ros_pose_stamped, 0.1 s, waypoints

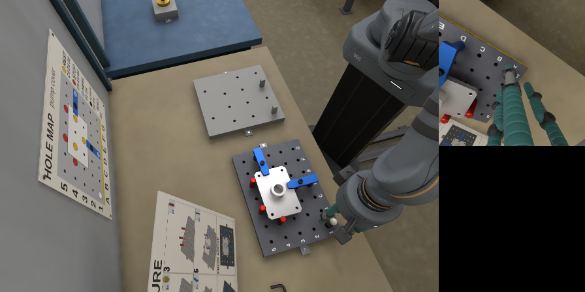R 494 266 937, 2 0 -100, -82 57 -1, 46. Base. Camera 792 233 1606, -24 -41 -88, -82 57 -4
pose: {position: {x: 0.4944, y: 0.2662, z: 0.9372}, orientation: {x: -0.461, y: 0.887, z: -0.003, w: 0.008}}
gripper: {position: 0.0461}
base: {forward: 0.0000, left: 0.0000, turn_left: 0.000}

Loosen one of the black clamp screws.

pose: {position: {x: 0.4953, y: 0.2664, z: 0.9470}, orientation: {x: -0.461, y: 0.887, z: -0.003, w: 0.005}}
gripper: {position: 0.0742}
base: {forward: -0.0005, left: 0.0001, turn_left: 0.000}
